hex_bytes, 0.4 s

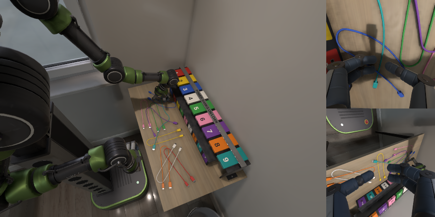R -119 733 255, 6 81 58, -27 -54 79, 25, tips 0 -22 130, 12 21 130, -12 21 130. L 1 892 692, 5 100 1, -98 5 -19, 16, tips 0 17 130, 12 -16 131, -12 -16 130. Base. Camera 910, 1 82 58, 100 -1 0

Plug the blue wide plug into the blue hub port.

7FD7FE800800800800CC48008008008008008008008008008018098B87BE7F8813E1C8007E98068008197FF8008167F9800800800
